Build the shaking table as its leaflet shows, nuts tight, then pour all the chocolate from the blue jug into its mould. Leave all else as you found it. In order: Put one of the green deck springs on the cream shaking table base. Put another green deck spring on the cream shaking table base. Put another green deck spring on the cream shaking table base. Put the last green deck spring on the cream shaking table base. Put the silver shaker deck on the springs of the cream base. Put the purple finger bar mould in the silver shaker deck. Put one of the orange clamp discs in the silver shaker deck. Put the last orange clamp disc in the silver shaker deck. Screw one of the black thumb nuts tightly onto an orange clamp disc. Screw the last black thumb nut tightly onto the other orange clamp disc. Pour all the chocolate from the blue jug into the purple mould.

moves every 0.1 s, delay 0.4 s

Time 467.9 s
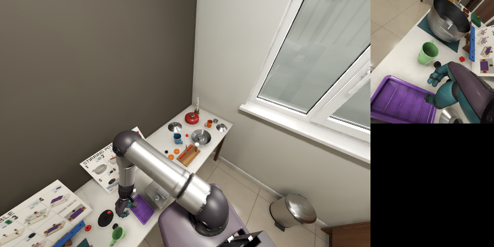C545 R416730288518598507432517429023t515528624i523566625m506566625r490540566l478539560e450592317

hold
hold
R504510501500496501500
R506520502500492501500
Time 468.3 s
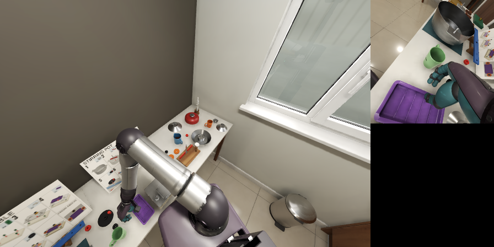C545 R419732286519598507432518429023t515528624i523566625m506566625r490540566l478539560e451594319

R507527503500492500500e494525503
R505526502500493500500
R504522501
R502517500
R502510500
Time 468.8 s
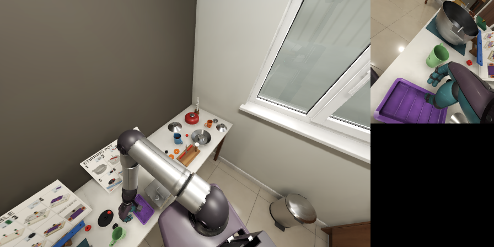C545 R420737286518598508436517425023t515528624i523566625m506566625r490540566l478539560e450597319

R501505500
hold
hold
Ri501500500m500501501
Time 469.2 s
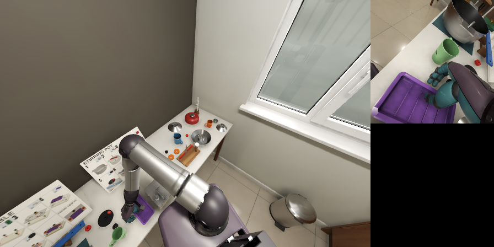C545 R420744287518598508439517422023t515528624i523566625m506566625r490540566l478539560e449605320

Rt500505500i501496500m500497501
hold
Rt500505500i500496500m500497501
Rt500505500i500496500m500496501
Rt500505500i500496500
Rt500505500i500496501m500496501
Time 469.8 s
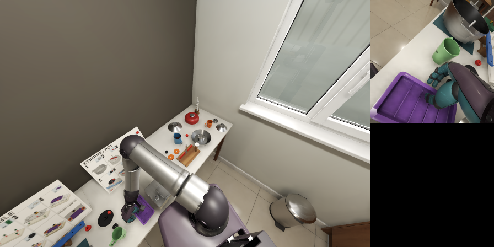C545 R420745286517598508439517422020t515529625i524564625m506564624r490540566l478539560e449606321

Rt500505499i500495500m500496500
Rt500500499i499494500m500496500
Ri499499499
Rt501509498i499496499m500498499l500500499
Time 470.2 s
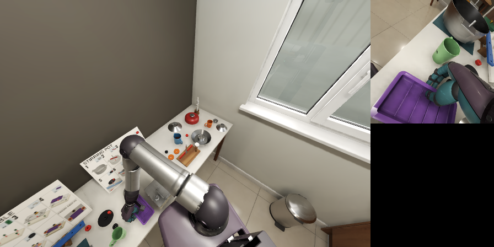C545 R420745287517598508439517422008t515535625i524559625m506558625r490540566l478539560e449606321

Rt502517495i499495498m500497498r500500497l501500497
Rt502521493i498492497m500495497
R502499500i498491496m500494496r500500497
R501497499504500497500i498490496m499493496r500500497l501500498
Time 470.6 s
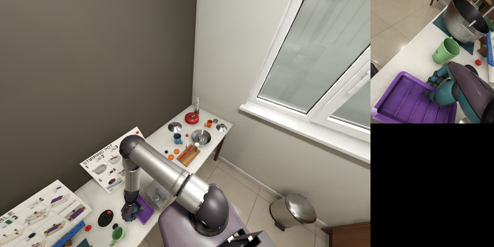C545 R420745287517598508439517422005t515534625i524555626m506554625r490540566l478539560e449606320

R501493499510499493500t502516494i498489496l501500498
R501488498515499489500r500500497l500500498
R500482498518499488500r500500497l500500498
R500470498515500491500
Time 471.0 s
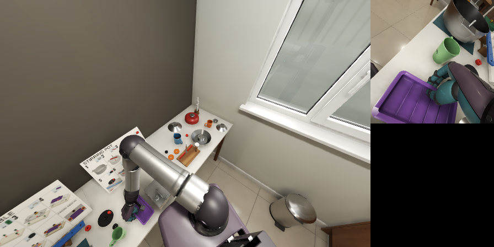C545 R420745287518598508439518423001t515539624i524556626m506554625r490540563l479539557e449606320

R500458499509500495500t502516494i498493497r500501497l500501498
R501449500504500498500e510457463
R501446501e515456475
R501452500r500501499l500501499e516462481
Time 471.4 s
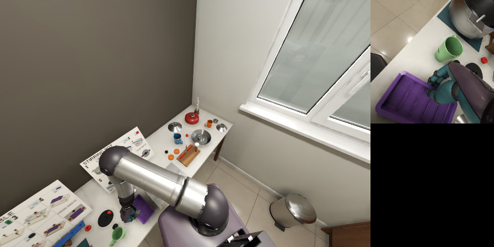C545 R421741287529592525444538427000t515539624i524554625m506553624r490540559l479539554e439596290

R501462499e514470484
R502478499e508484489
Rm500494498r500501499l500501499e503494493
hold
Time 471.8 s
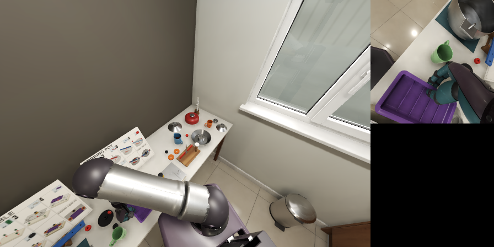C545 R421724287532590530444543429000t514539624i523554625m505553624r490540557l479540552e443581281

R501499500
Rm500494497r499502499
B500499501
B500495509
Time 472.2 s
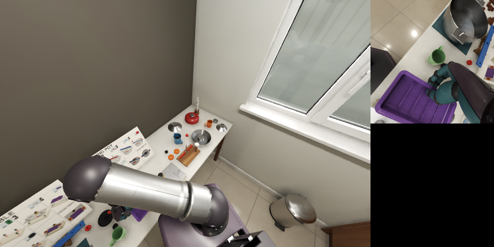C545 R421716287532590530445543429000t514539624i523554625m506553624r490541557l478541551e445576279

B500487523
B501478539
B502470553
B502464563
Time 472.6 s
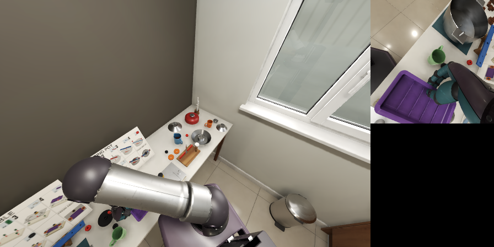C545 R421716287532590530445543429000t515539624i523554625m506553624r490543555l478542551e445576278

B502462568
B503462569
B503464565
B502468557
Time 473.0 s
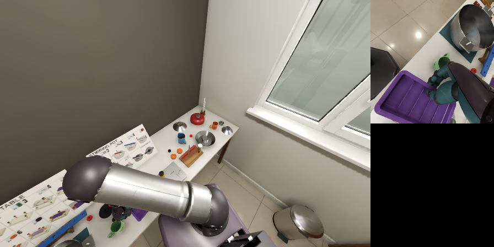C545 R422716288532590530445543429000t515539624i523554625m506553624r490543555l478542551e446576279

B501475545
B501484530
Ri499494498 B501493513
hold
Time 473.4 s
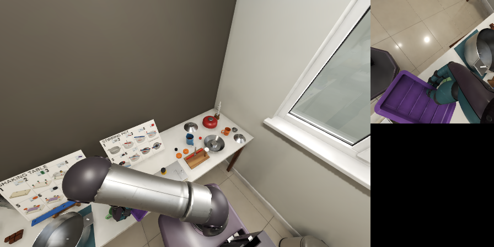C545 R421716287532590530445543429000t515539624i523554625m506553624r490543555l478542551e445576278

hold
hold
hold
R511495505500495500500
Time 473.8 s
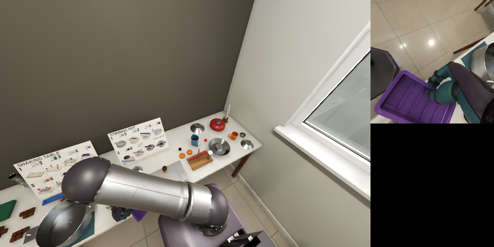C545 R420716287532590530445543429000t515539624i523554625m506553624r490543555l478542551e444576278

R521491511500489500500
R535485519500482500500
R546482525500476500500
R557480530500470500500e524475532
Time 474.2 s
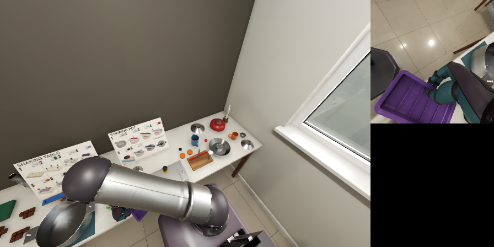C545 R421716287532590530445543429000t515539624i523554625m506553624r490543555l478542551e445576278

R563481533500466500500
R567483536500464500500e526478530
R568487537500464500500e522483523
R569492538500464499500e517490520
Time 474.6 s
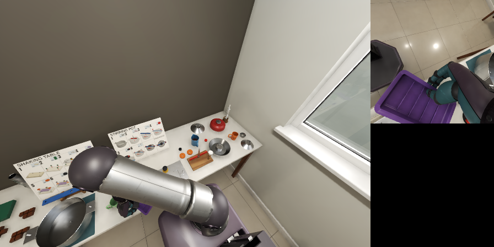C545 R430712293526590535459543420000t515539624i523554625m506553624r490543555l478542551e449571284

R568498537500464499500e513496522
R563504535500466499500e509503526
R556511531500470500500e506510531
R541517522501479500500e500517530
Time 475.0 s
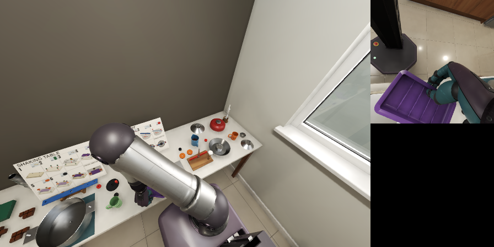C545 R454706307506590543499543410000t515539624i523554625m506553624r490543555l478542551e460562297

R526520514501487500500
R513515506
R506508502
R503502500500499500500
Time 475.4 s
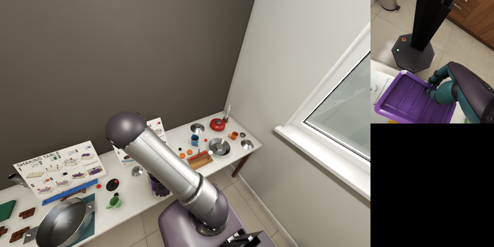C545 R473707318491590543531543415000t515539624i523554625m506553624r490543555l478542551e463562305

hold
hold
R498509504503500502500
R495519509505500504500
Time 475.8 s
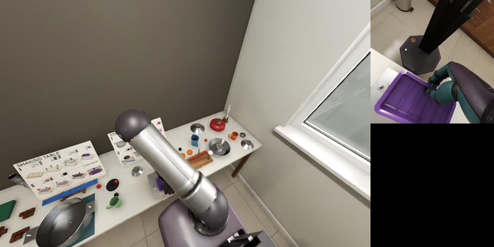C545 R479713321486590542541544420000t515539624i523554625m506553624r490543555l478542551e463568313

R493528512506500505500
R493530513506500506500
R495527508
R498522504
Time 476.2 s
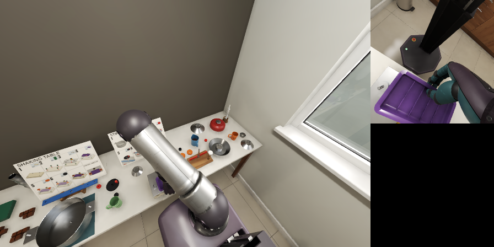C545 R478716323484588544540546421000t515539624i523554625m506553624r490543555l478542551e463570317

R501515498501500501500
R502509496
R503504495499500500500t501516494i499495498m499493497
R503501496497500499500
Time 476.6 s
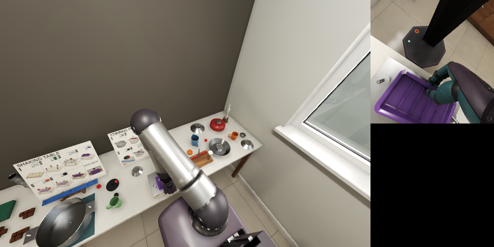C545 R476725326480585548538552424000t515539624i523554625m506553624r490543555l478542551e466578326

R503500498496500498500
R501499500495500498500
R501499501494500497500
R501499501494500497500
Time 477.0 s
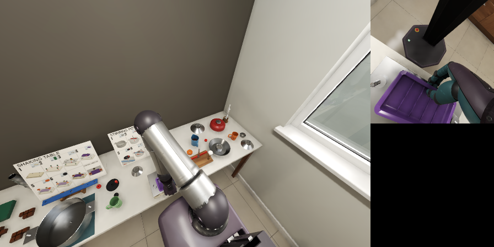C545 R476728325480585548538552423000t514539624i523553625m506553624r490543555l478542551e466583330

R501500501
hold
R501500500
hold
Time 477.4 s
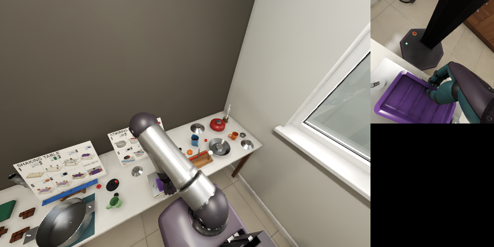C545 R476728325483589543539546420000t514539624i523553625m505553624r490543555l478542551e463582327

hold
R501500500498500499500t500509497i500498499m500497498
R501499500496500497500t500499500i500499500m500499500
R500498500495500496500t500498500i500502500m500502500
R500498500495500496500t500496500i500504500m500504500
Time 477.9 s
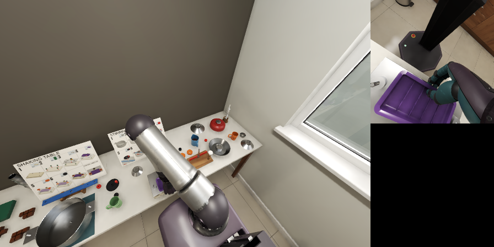C545 R476728325484590540540543419000t514539624i523553625m505553624r490543555l478542551e461582324

R500498501495500496500t500492499i501511500m500511500r500499502l500499501
R501498501494500496500t501491500i500512501m500511501r501496504l501497503
R501498500494500496500t501494500i500511500r500499505l500499504
R501498500495500496500i500506501m501503501r500499503l501499503
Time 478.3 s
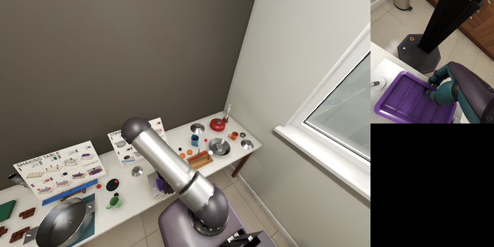C545 R476728325487592536541538417003t514536624i523554625m505554624r490543555l478542551e458583321

R501498500497500497500i501500500r500500506l501499506
Ri500498500
Rr500499505
R501500500r500500502
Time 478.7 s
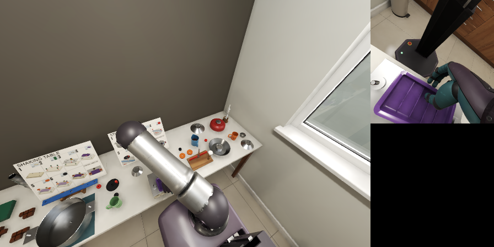C545 R476727325492595530543530415023t515528624i523567625m506565625r490541560l478540554e455584318

hold
hold
hold
R501488500t500488500i500512500m500513500
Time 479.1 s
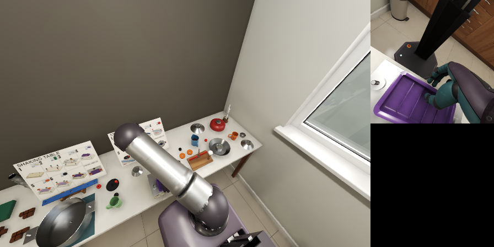C545 R476727325494596528544528414023t515528624i524566625m506565625r490540566l479539559e453585316

R502475502t500477500i500522500m500521500
R503463513499496500500m500521500e505473481
R506458526497492499500e505474480
R508455544496486499500e500482478
R510453557496481498500t500499500e493493478
R513455566495477498500e485507481
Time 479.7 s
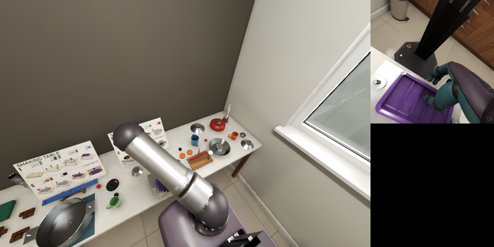C545 R476724326494596528544528415043t515518624i524577625m507576626r490540566l479539559e454582314

R516459570495473497500e481520488
R521467574494469495500e479535498
R525475576494465494500e479546506
R530489576494462493500e482555515
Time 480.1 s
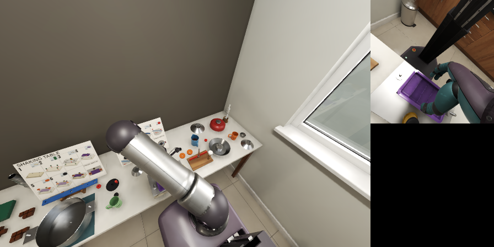C545 R478709338491597523556524420068t515505624i524588625m507588626r490540566l479539559e454574307

R534504573494461493500e488560524
R537523566495464492500e494565529
R539540558497468493500e502561532
R538555547498474494500
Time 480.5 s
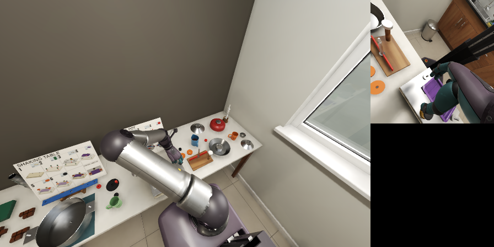C545 R484697363489599512581516443068t515505624i524588625m507588625r490540566l479539559e448584306

R537563538499480496500
R533565530500485497500
R529562524501488498500
R521552516501492498500
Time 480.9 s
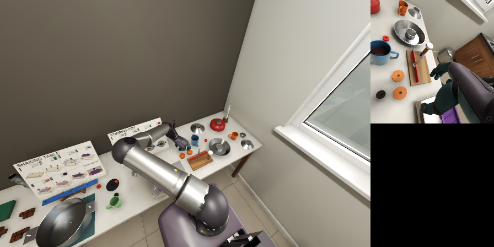C545 R498704388495600501599505486068t515505624i524588625m507588625r490540566l479539559e447609318

R513542508501495499500
R506526503
hold
hold
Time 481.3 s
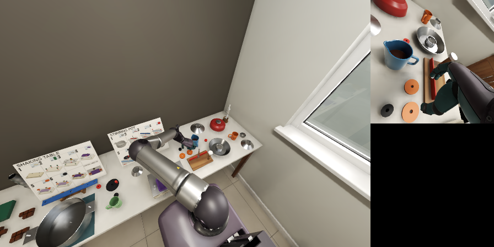C545 R508725399499600500600501504068t515505624i524588625m507588625r490540566l479539559e453626328

hold
R501500499
hold
hold
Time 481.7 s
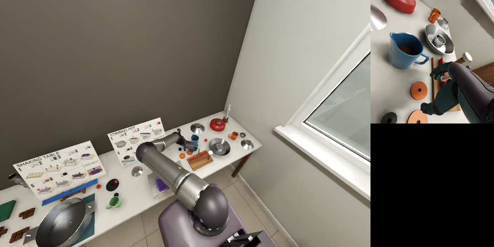C545 R510734400500600500600500507068t515505624i524588625m507588625r490540566l479539559e455631329

R501500499
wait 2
R501510502
R501520505499500500500
R502526505
R502524504
R501520502
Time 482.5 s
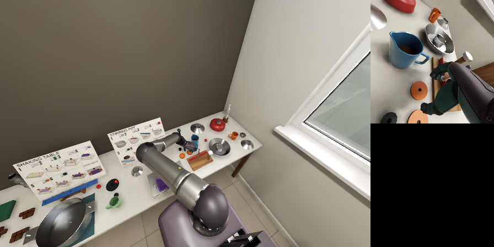C545 R510734400500600500600500507068t515505624i524588625m507588626r490540566l479539559e455631329

R501516501
hold
hold
R500503499
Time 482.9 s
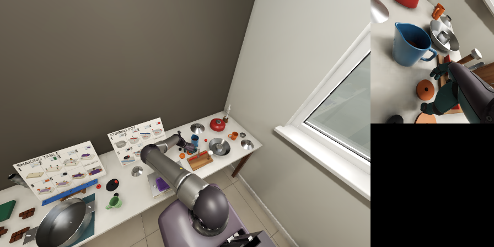C545 R511743402500600499600500507068t515505624i524588625m507588625r490540566l479539559e457638330

hold
hold
Rt500506500i500494500m500495500
hold
Ri500494500
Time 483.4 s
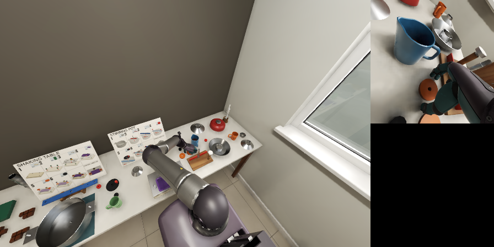C545 R511745402500600499600500507068t515505624i524588625m506588625r490540566l479539559e459641331

Rt501506500i500495500m500495500
Ri500495500
Rt501501500i500495500m500495500
Ri500495500m500496500
Ri500496500m500496500
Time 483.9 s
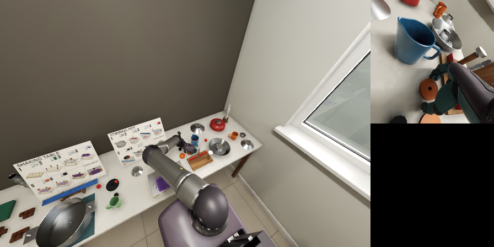C545 R510745403500600500600500507062t514507624i523582625m506586625r490540566l479539559e459641331

Ri500496501m500496501
Ri500496501m500496501
Ri500495500m500496500
Ri500493499m500495500
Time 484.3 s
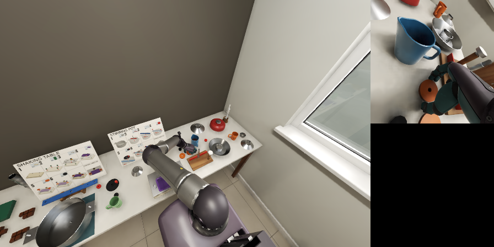C545 R510745402500600500600500507057t515507624i523575625m506582624r490540566l479539559e459641331

Rm500495500
Ri500498499m500496500
Ri500499500m500495500
Rm500495500
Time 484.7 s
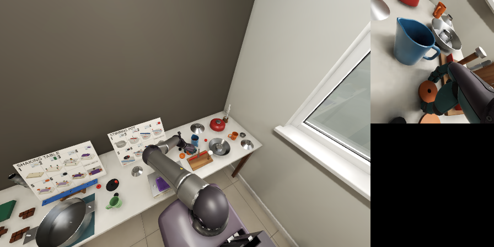C545 R511745402501600500600499507053t515507624i524573626m506578625r490540566l479539559e459641331

Ri500500501
Rt500507501i500499500m500499500
Rt500513500i499496499m500498499r500500498l500501498
Rt500518499i499493498m500495498r500500497l501500497
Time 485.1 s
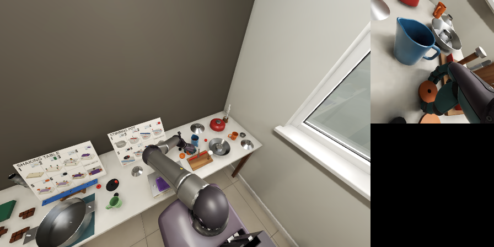C545 R511745402501600500600499507050t515507624i524572625m506572625r490540566l479539559e459641331

R501500499m500494498l501500497
R501495498t501517499i499492499m500493498r500500497l501500497
R501486498t501517498m500492498r500500497
R500474498l500500498
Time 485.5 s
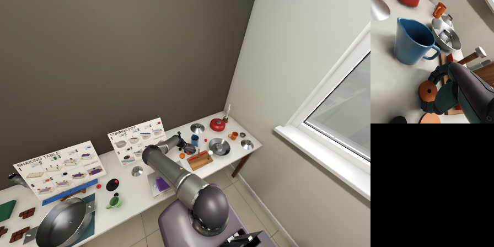C545 R510745403500600500600500507049t515509625i524572625m506572625r490540565l479539558e459641331

R498461495500499500500r500500497l500500498
R494451487500497500500
R488444477500494500500i499491498r500501497l500501498e471457470
R483440467500492500500e466455458
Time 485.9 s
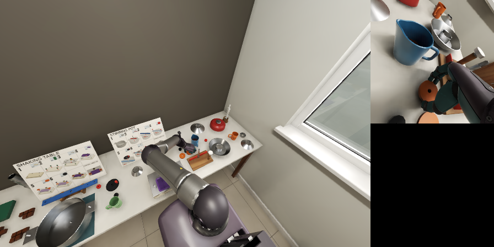C545 R510741402500600500600500507047t515510624i523572626m506572625r490540561l479539555e457637330

R481442457500490500500e468452451
R481448448500489500500r499501499l500501499
R482461439500488500500
R485476431499487500500
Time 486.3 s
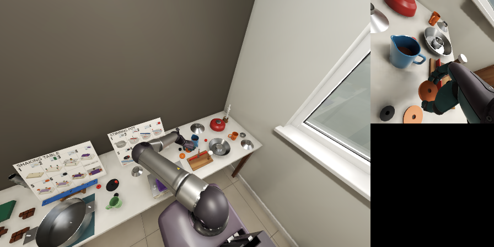C545 R508726397500600500599500511047t515510624i523572626m506572625r490541558l479540553e452627326

R490488426499485500500r500501499l500501499
R495494423499483500500
R500495426500481499500
R504495431500481499500
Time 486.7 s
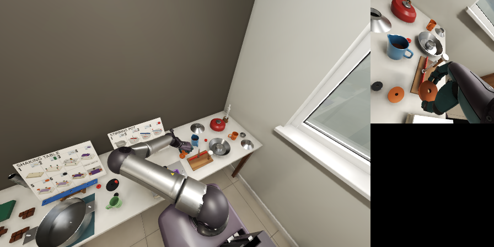C545 R501709379500600500597500525047t515510624i524572625m506572625r490542557l478541552e441609307

R506501445500484500500
R505511463499489500500
R503515481499494500500
R502511493
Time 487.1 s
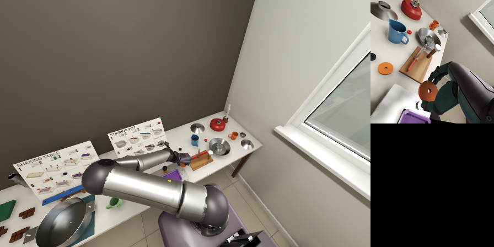C545 R498707353500600500590500544047t515510624i524572625m506572625r490542556l478542551e438596288

hold
hold
hold
R501500499
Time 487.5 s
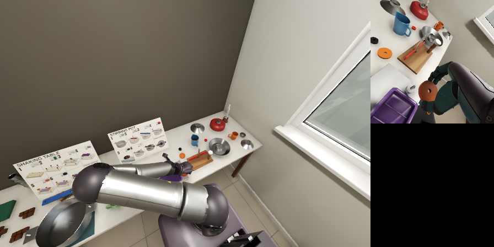C545 R499710341500600500583500556047t515510624i524572625m506572625r490542556l478542551e438591282

hold
R499502504500500501500
R497507512501500502500
R495511518501500503500
R494514519501500503500
R495513516
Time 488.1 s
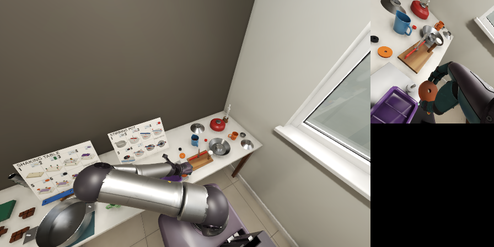C545 R499710341500600499583500556047t515510624i524572625m506572625r490542556l478542551e438592282

R497512509
R500510503
R500509500
R502509499
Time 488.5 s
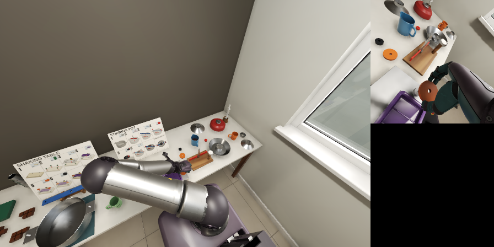C545 R497714346497600500583502556047t515510624i524572625m506572625r490542556l478542551e439594288

R502511499
R501513500
R501514500
R501511500
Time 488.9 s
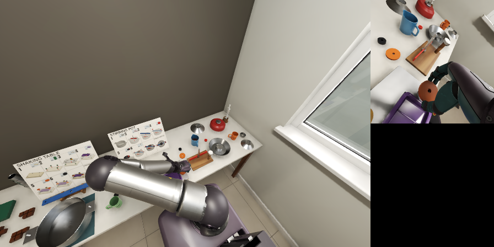C545 R496718348497600500583502556047t515510624i524572625m506572625r490542556l478542551e438597291

R502506499
hold
hold
hold
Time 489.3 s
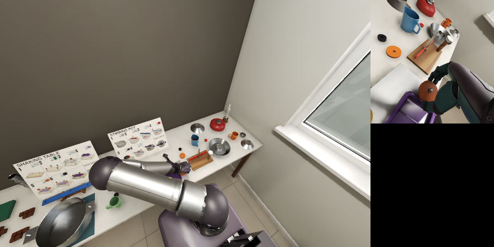C545 R496723348497600500583502556047t515510624i524572625m506572625r490542556l478542551e438601292

hold
R501500500t501508500i500496499m500496499
Rt500501500i500499500m500499500
Rt500498500i500502500m500502500
Rt500496500i500504500m500505500
Rt500496500i500511500m500511500r500499502l500499501
